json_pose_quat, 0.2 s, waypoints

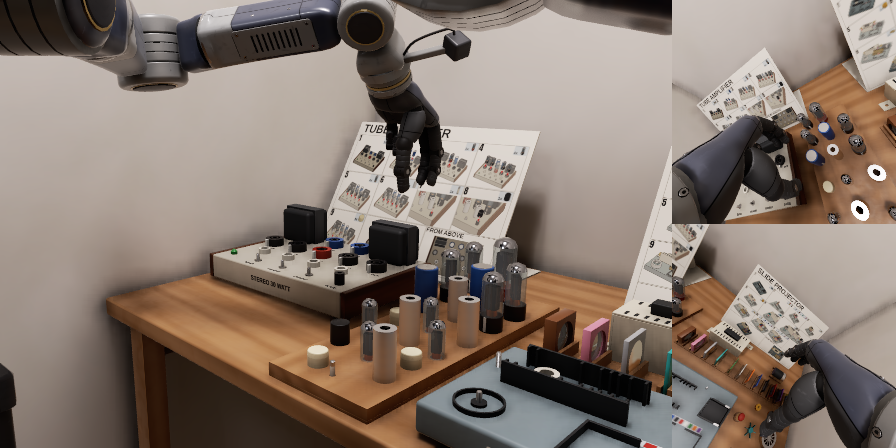R 482 -313 332, 0 0 -100, 100 0 0, 96, tips 15 -12 123, 21 106 124, 4 106 125, -13 107 122, -28 104 102. L 544 150 218, 0 0 -100, -98 -20 0, 58, tips 15 -10 124, 24 -80 125, 6 -84 125, -10 -40 66, -21 -39 60. Base. Camera -147 -355 342, 71 67 -22, 69 -73 0
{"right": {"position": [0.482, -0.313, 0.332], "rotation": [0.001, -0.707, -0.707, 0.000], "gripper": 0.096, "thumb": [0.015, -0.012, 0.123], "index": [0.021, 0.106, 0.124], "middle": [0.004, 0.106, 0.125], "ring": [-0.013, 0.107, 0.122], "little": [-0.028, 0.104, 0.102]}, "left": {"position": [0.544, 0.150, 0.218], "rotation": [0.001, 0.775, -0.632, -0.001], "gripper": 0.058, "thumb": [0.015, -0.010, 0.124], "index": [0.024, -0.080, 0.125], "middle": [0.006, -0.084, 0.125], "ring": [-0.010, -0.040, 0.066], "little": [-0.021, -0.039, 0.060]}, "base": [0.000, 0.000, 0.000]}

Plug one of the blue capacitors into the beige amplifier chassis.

{"right": {"rotation": [0.002, -0.707, -0.707, 0.000]}, "left": {"position": [0.567, 0.152, 0.194], "rotation": [-0.003, 0.819, -0.573, -0.001], "gripper": 0.047, "thumb": [0.015, -0.014, 0.124], "index": [0.024, -0.076, 0.125], "middle": [0.006, -0.079, 0.125], "little": [-0.022, -0.038, 0.060]}}
